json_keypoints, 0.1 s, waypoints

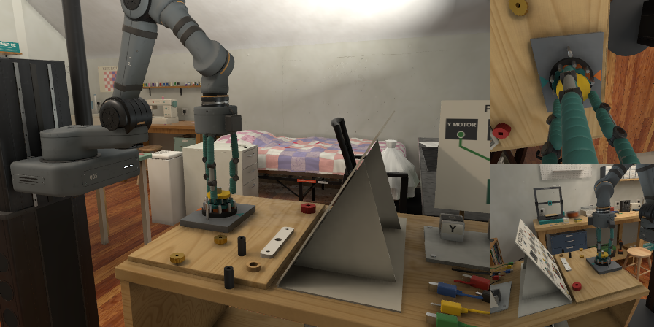R 479 51 88, 0 0 -100, -80 -61 0, 52. Base. Camera 891 -716 330, -40 90 -20, 92 40 -2
{"arm": {"points": [478.7, 51.2, 208.0, 507.7, 72.9, 88.1, 450.3, 29.2, 88.0]}, "base": [0.0, 0.0, 0.000]}

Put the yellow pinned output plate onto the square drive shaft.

{"arm": {"points": [479.1, 51.1, 205.2, 506.3, 71.7, 85.3, 452.3, 31.3, 85.1]}, "base": [0.7, 0.0, 0.000]}
